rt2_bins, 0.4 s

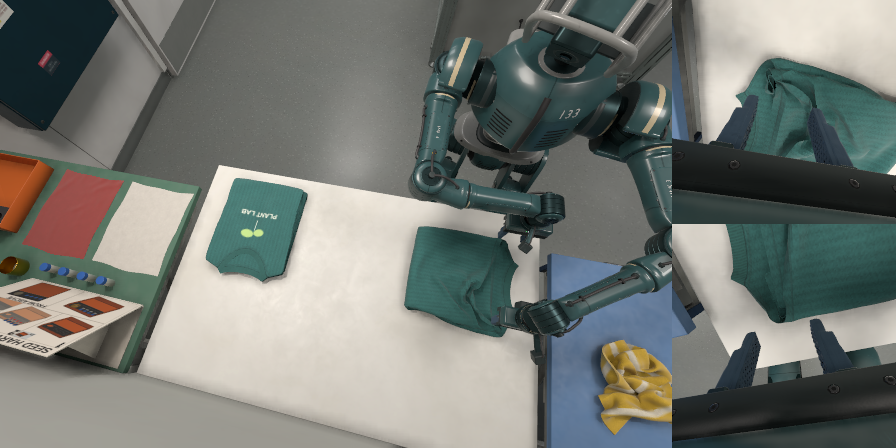R 307 114 920, 1 1 -100, 17 -99 -1, 54. L 563 157 924, 0 0 -100, 17 -98 0, 54. Base. Camera 784 -199 1886, -30 -19 -93, -40 92 -6

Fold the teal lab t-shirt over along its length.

0 129 128 125 127 128 128 117 127 127 127 128 128 135 116 128 128 128
